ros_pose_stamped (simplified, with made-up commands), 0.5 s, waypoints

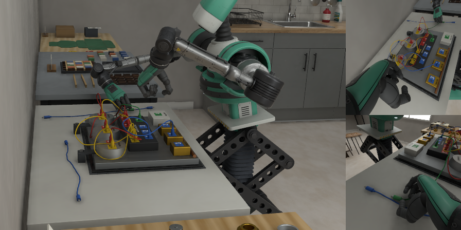R 379 -350 15, -50 -14 -86, -23 97 -2, 9, tips 17 30 106, 18 64 107, 6 43 74, -10 40 66, -21 39 59. L 401 369 260, -42 -13 -90, -73 63 25, 12, tips 17 -28 106, 18 -66 107, 7 -44 74, -10 -40 66, -21 -39 60. Base. Camera 763 1915 680, -24 -93 -29, -97 24 4
right_pose: {position: {x: 0.3785, y: -0.3495, z: 0.0153}, orientation: {x: 0.111, y: -0.957, z: 0.040, w: 0.266}}
right_gripper: {position: 0.0087}
right_thumb: {thumb_x: 0.0173, thumb_y: 0.0301, thumb_z: 0.1057}
right_index: {index_x: 0.0177, index_y: 0.0642, index_z: 0.1071}
right_middle: {middle_x: 0.0058, middle_y: 0.0435, middle_z: 0.0740}
right_ring: {ring_x: -0.0099, ring_y: 0.0401, ring_z: 0.0658}
right_little: {little_x: -0.0214, little_y: 0.0393, little_z: 0.0594}
left_pose: {position: {x: 0.4006, y: 0.3688, z: 0.2599}, orientation: {x: 0.426, y: -0.877, z: -0.034, w: 0.221}}
left_gripper: {position: 0.0117}
left_thumb: {thumb_x: 0.0170, thumb_y: -0.0280, thumb_z: 0.1060}
left_index: {index_x: 0.0178, index_y: -0.0656, index_z: 0.1074}
left_middle: {middle_x: 0.0066, middle_y: -0.0437, middle_z: 0.0744}
left_ring: {ring_x: -0.0096, ring_y: -0.0400, ring_z: 0.0658}
left_little: {little_x: -0.0209, little_y: -0.0386, little_z: 0.0597}
base: {forward: 0.0000, left: 0.0000, turn_left: 0.000}

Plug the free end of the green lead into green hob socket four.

right_pose: {position: {x: 0.3689, y: -0.3514, z: 0.0100}, orientation: {x: 0.108, y: -0.954, z: 0.071, w: 0.269}}
right_gripper: {position: 0.0060}
right_thumb: {thumb_x: 0.0171, thumb_y: 0.0306, thumb_z: 0.1063}
right_index: {index_x: 0.0172, index_y: 0.0631, index_z: 0.1080}
right_middle: {middle_x: 0.0068, middle_y: 0.0435, middle_z: 0.0740}
right_ring: {ring_x: -0.0099, ring_y: 0.0402, ring_z: 0.0656}
right_little: {little_x: -0.0213, little_y: 0.0391, little_z: 0.0600}
left_pose: {position: {x: 0.4005, y: 0.3689, z: 0.2600}, orientation: {x: 0.422, y: -0.879, z: -0.036, w: 0.219}}
left_gripper: {position: 0.0124}
left_thumb: {thumb_x: 0.0169, thumb_y: -0.0272, thumb_z: 0.1060}
left_index: {index_x: 0.0178, index_y: -0.0662, index_z: 0.1072}
left_middle: {middle_x: 0.0066, middle_y: -0.0437, middle_z: 0.0746}
left_ring: {ring_x: -0.0096, ring_y: -0.0410, ring_z: 0.0659}
left_little: {little_x: -0.0212, little_y: -0.0397, little_z: 0.0585}
base: {forward: 0.0000, left: 0.0004, turn_left: 0.000}
